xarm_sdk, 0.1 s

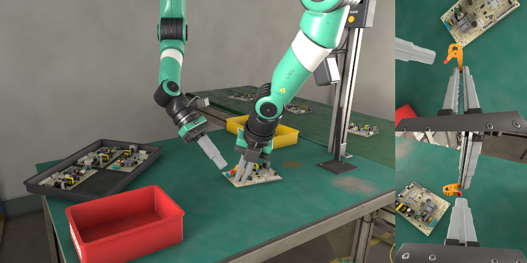R -11 151 78, -41 59 -69, 88 45 -14, 0. L -39 208 57, 2 -40 -91, -84 49 -23, 5. Base. Camera 352 880 439, -35 -88 -32, -93 37 0
right.set_servo_cartesian([-10.8, 150.9, 78.5, -168.7, -45.2, 109.2])
right.set_gripper_position(0)
left.set_servo_cartesian([-38.9, 208.2, 57.4, -165.8, -19.3, -124.8])
left.set_gripper_position(53)
base.move(0.0, 0.0, 0.0)

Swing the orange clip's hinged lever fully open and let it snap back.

right.set_servo_cartesian([-10.0, 150.2, 78.6, -168.6, -45.2, 109.2])
right.set_gripper_position(4)
left.set_servo_cartesian([-38.2, 207.5, 57.2, -165.7, -19.2, -124.8])
left.set_gripper_position(65)
base.move(52.8, -25.9, -6.7)
